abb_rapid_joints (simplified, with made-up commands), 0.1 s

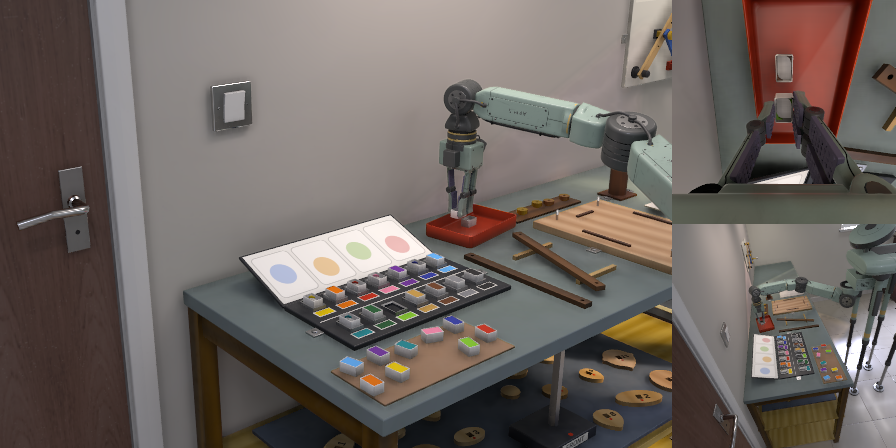R joints 28 104 -93 54 -77 96 102, 886 -5 53, 0 0 -100, -97 -24 0, 21. Torso joints 557. Base. Camera -503 1251 685, 78 -52 -34, -56 -83 -1
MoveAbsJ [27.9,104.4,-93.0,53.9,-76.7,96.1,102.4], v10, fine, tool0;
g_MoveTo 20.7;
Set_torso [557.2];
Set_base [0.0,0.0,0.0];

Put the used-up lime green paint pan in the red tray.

MoveAbsJ [28.5,103.6,-93.3,55.1,-77.0,95.2,102.8], v50, fine, tool0;
g_MoveTo 10.9;
Set_base [-0.1,0.1,0.0];
